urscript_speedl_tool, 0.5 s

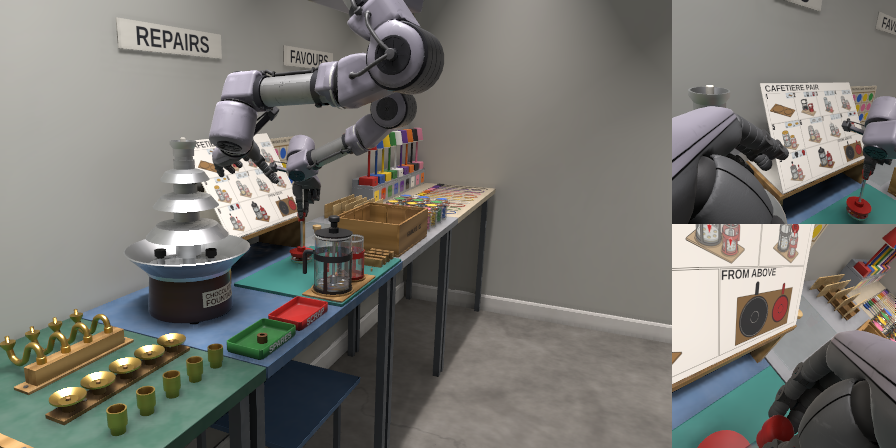R -101 345 1614, -1 100 -1, 10 1 100, 14, tips 14 32 124, 22 62 125, 5 60 125, -12 43 55, -28 40 51. L -166 152 1150, 38 68 63, 69 25 -68, 96, tips 15 10 124, 26 -103 125, 5 -104 125, -16 -104 121, -39 -101 104. Base. Camera 513, 0 23 97, 100 -1 0

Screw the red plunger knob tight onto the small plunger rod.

speedl(in_tool([-0.003, -0.001, -0.001, 0.00, 0.01, 2.03]), a=5) # right
rq_move(255) # right
set_thumb([0.000, 0.000, 0.000]) # right
set_index([0.000, 0.000, 0.000]) # right
set_middle([0.000, 0.000, 0.000]) # right
set_ring([0.000, 0.000, 0.000]) # right
set_little([0.000, 0.000, 0.000]) # right
speedl(in_tool([0.000, 0.000, 0.000, 0.00, 0.00, 0.00]), a=5) # left
rq_move(0) # left
set_thumb([0.000, 0.000, 0.000]) # left
set_index([0.000, 0.000, 0.000]) # left
set_middle([0.000, 0.000, 0.000]) # left
set_ring([0.000, 0.000, 0.000]) # left
set_little([0.000, 0.000, 0.000]) # left
set_base([0.000, 0.000, 0.000])
